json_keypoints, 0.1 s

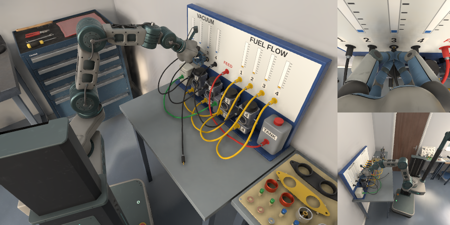R 308 -651 222, 24 -70 -67, -82 22 -53, 5, tips 0 -9 158, 10 0 159, 0 15 157, -15 0 157. Base. Camera -591 -282 800, 70 -14 -70, -26 -96 -7
{"arm": {"points": [279.0, -566.2, 301.7, 318.4, -653.4, 228.2, 297.7, -648.0, 214.9], "thumb": [0.0, -9.3, 158.3], "index": [10.0, 0.0, 159.4], "middle": [0.0, 15.0, 157.0], "ring": [-14.7, 0.0, 156.9]}, "base": [0.0, 0.0, 0.000]}

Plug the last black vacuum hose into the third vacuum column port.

{"arm": {"points": [283.1, -577.9, 301.0, 320.6, -665.1, 226.9, 304.2, -660.9, 216.3], "thumb": [0.0, -2.4, 155.0], "index": [-2.2, 0.0, 153.2], "middle": [0.0, 8.2, 154.0], "ring": [-8.4, 0.0, 154.1]}}
